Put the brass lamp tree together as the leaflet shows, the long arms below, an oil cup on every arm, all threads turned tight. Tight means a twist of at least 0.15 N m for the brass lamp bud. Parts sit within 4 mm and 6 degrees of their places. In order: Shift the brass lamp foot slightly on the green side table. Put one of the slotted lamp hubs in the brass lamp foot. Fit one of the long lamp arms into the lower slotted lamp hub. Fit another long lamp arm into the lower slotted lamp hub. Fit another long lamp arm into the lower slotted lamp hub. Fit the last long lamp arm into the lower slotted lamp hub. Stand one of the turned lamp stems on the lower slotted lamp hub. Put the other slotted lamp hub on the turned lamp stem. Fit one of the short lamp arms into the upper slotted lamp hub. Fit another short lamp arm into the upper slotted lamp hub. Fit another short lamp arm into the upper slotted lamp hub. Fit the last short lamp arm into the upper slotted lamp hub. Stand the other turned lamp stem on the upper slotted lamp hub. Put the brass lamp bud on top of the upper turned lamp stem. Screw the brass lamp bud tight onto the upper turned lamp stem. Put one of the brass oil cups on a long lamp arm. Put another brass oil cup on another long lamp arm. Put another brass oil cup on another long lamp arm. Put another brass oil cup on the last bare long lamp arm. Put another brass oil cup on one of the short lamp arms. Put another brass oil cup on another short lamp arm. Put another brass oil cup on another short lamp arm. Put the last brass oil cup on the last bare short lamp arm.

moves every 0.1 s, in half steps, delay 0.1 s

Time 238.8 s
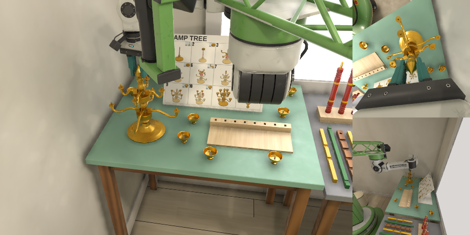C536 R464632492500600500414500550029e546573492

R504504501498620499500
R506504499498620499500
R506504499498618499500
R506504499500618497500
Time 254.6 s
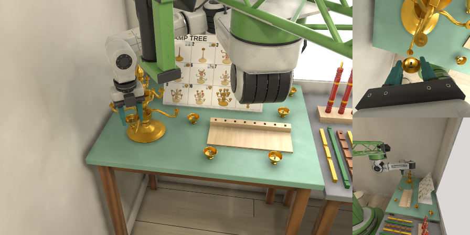C536 R459656458501600504595498531046e531583492

hold
hold
R495502511
R490504520503500500500
R492508519
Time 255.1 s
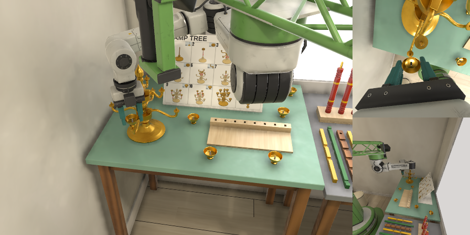C536 R458657459501600504595498531046e531583492

R496514509
R500516503
R500516500
R500516500
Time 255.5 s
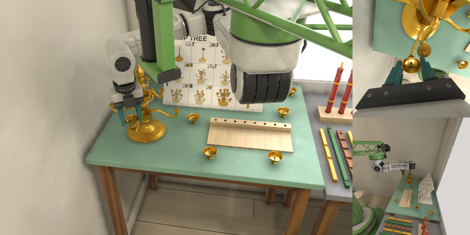C536 R458659461501600505595497531046e531584492

R500516500
R500510500
hold
hold
